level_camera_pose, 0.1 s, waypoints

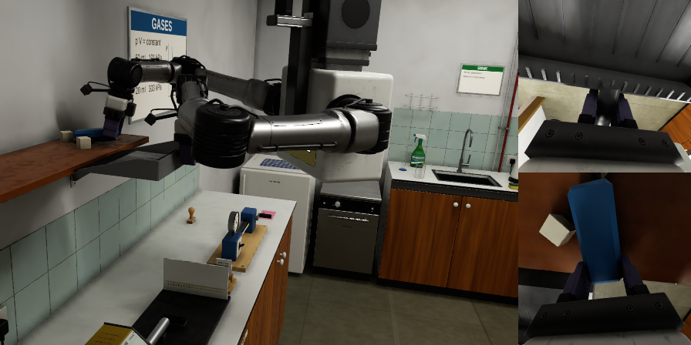R -411 254 1344, -22 97 -2, -7 0 100, 49. L -157 276 1149, 0 100 0, 20 0 98, 22. Base. Camera 846, 2 25 97, 100 -6 0
R397563586478597498493500600049 L461569537500600500520500598022 B500500500

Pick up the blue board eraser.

R397564580479597493470500595045 L461569537500600501520499598016
